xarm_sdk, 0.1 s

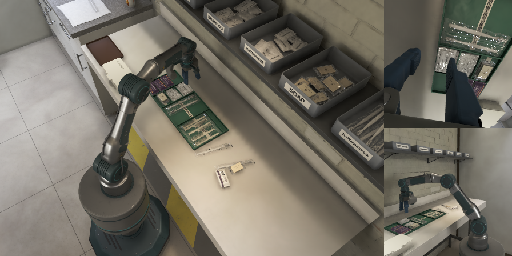R 607 226 97, 0 0 -100, -100 6 0, 57. Base. Camera -61 -843 1422, 32 49 -81, 84 -55 0
arm.set_servo_cartesian([606.8, 225.5, 96.8, -179.8, 0.1, -93.6])
arm.set_gripper_position(540)
base.move(0.0, 0.0, 0.0)

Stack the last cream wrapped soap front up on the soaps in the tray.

arm.set_servo_cartesian([599.9, 165.4, 99.5, -179.9, 0.6, -103.1])
arm.set_gripper_position(538)
base.move(-0.1, 0.0, 0.0)
